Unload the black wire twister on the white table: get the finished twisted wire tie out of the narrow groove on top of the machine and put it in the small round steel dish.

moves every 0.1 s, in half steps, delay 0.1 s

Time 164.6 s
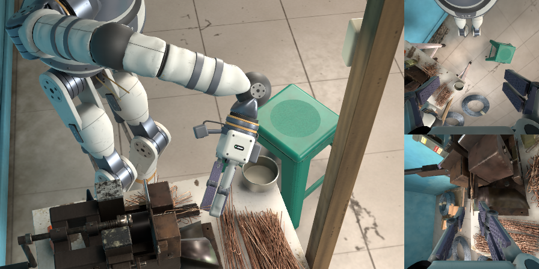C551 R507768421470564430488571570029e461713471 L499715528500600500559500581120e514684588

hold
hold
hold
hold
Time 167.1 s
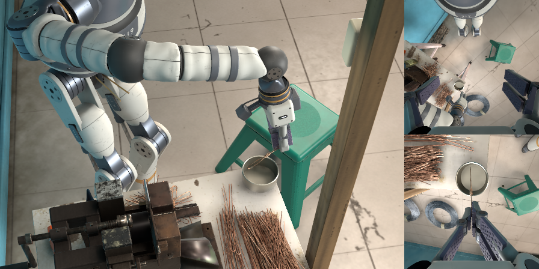C551 R546787474520598492478513597000e467723473 L499715528500600500559500581120e514684588

R499512499
R500524500
R501538499
R501544499
R501538499
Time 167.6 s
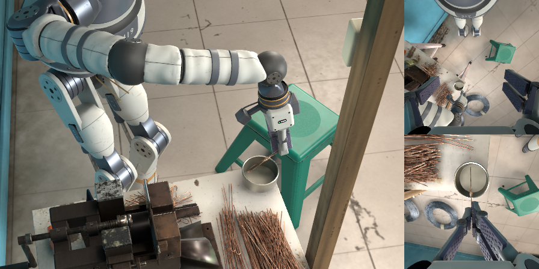C551 R546791473520598492478513597000e468725473 L499715528500600500559500581120e514684588

R500526500
R500514500
hold
R500500500
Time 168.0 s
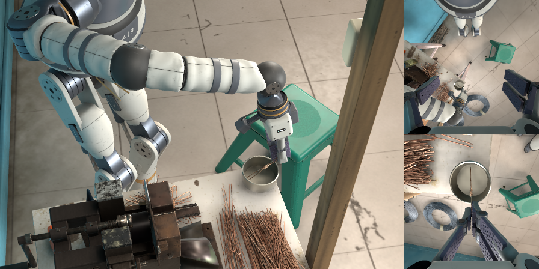C551 R546797473520598492478513597000e468728472 L499715528500600500559500581120e514684588

hold
hold
R500500500500500500518
hold
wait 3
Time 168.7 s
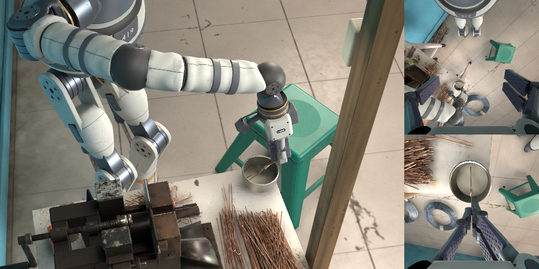C551 R546797473520598492478513597007e468727472 L499715528500600500559500581120e514684588

hold
R497496500e496506493
R494490500e492500491
R489478499
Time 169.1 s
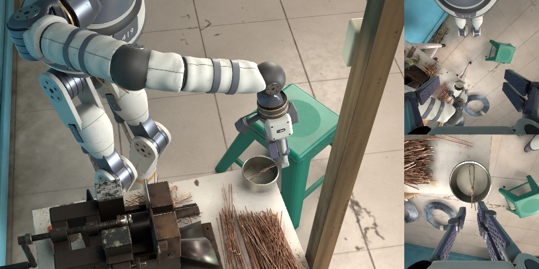C551 R546797473520598492478513597024e468728472 L499715528500600500559500581120e514684588

R482464500
R474446501500500500519
R467434502
R467432502501500501531
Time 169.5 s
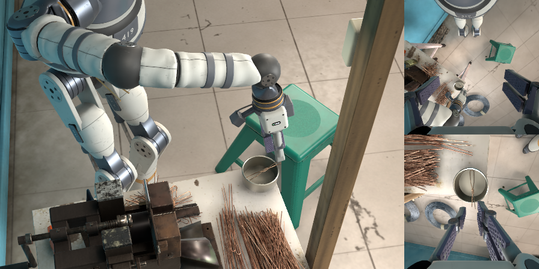C551 R542790473521597492478513597024e464723469 L499715528500600500559500581120e514684588

R469438501
R476452500501500501524
R484468500
R493482501
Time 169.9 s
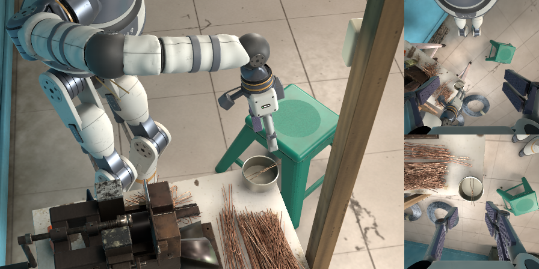C551 R536778473521597492478513597059e458714467 L499715528500600500559500581120e514684588

hold
hold
hold
hold
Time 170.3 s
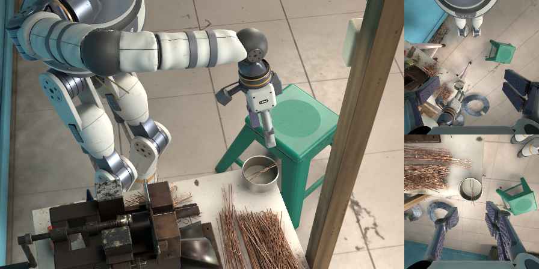C551 R535775474520598492478512597059e457713467 L499715528500600500559500581120e514684588

hold
hold
hold
hold
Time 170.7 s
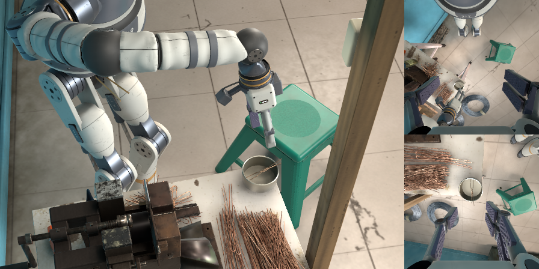C551 R535775474520598492478512597059e457713467 L499715528500600500559500581120e514684588

hold
hold
hold
hold
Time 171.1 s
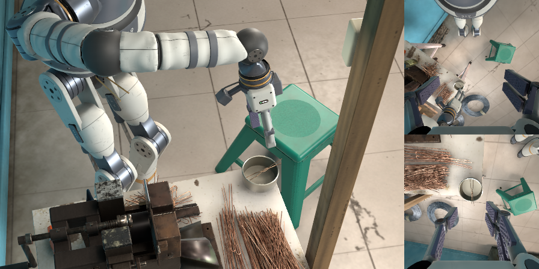C551 R535775474520598492478512597059e457713467 L499715528500600500559500581120e514684588

done
